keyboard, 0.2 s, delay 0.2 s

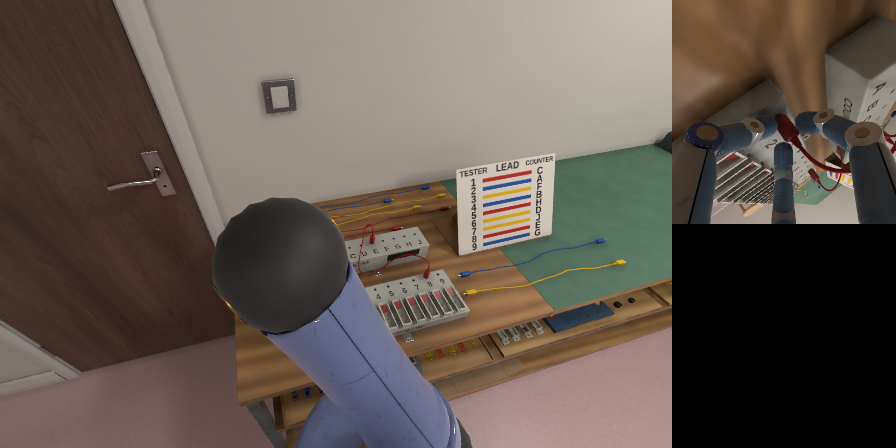R -8 654 416, 37 81 46, 50 -59 64, 21, tips 0 -15 144, 18 10 145, -17 9 145. Base. Head -15 44. Camera 1509, 0 69 72, 100 0 0

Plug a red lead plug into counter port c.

> r1 s1 z5 index -1 0 1
